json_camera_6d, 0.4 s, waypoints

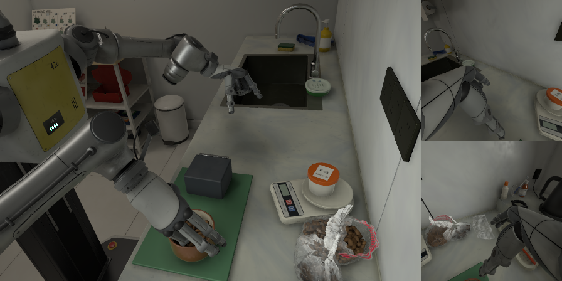R -19 159 585, 52 53 67, 50 45 -74, 101, tips 9 -7 134, 26 110 135, 7 110 135, -11 44 71. L 112 -121 960, 41 89 18, -75 45 -50, 73, tips 9 10 133, 16 -111 135, 7 -47 81, -11 -43 71. Base. Camera 686, -10 -82 -57
{"right": {"position": [-0.019, 0.159, 0.585], "rotation": [0.698, -0.716, 0.031, 0.498, 0.453, -0.739], "gripper": 0.101, "thumb": [0.009, -0.007, 0.134], "index": [0.026, 0.110, 0.135], "middle": [0.007, 0.110, 0.135], "ring": [-0.011, 0.044, 0.071]}, "left": {"position": [0.112, -0.121, 0.960], "rotation": [0.524, -0.068, -0.849, -0.745, 0.447, -0.495], "gripper": 0.073, "thumb": [0.009, 0.010, 0.133], "index": [0.016, -0.111, 0.135], "middle": [0.007, -0.047, 0.081], "ring": [-0.011, -0.043, 0.071]}, "base": [0.000, 0.000, 0.000]}

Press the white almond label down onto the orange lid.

{"right": {"position": [-0.019, 0.160, 0.585], "rotation": [0.699, -0.715, 0.030, 0.497, 0.454, -0.740], "gripper": 0.102, "thumb": [0.010, -0.007, 0.134], "index": [0.026, 0.110, 0.135], "middle": [0.007, 0.110, 0.135], "ring": [-0.011, 0.044, 0.071]}, "left": {"position": [0.100, -0.128, 0.972], "rotation": [0.524, -0.063, -0.849, -0.749, 0.439, -0.495], "gripper": 0.073, "thumb": [0.009, 0.009, 0.133], "index": [0.016, -0.112, 0.134], "middle": [0.007, -0.047, 0.081], "ring": [-0.011, -0.043, 0.071]}, "base": [0.000, -0.001, 0.000]}
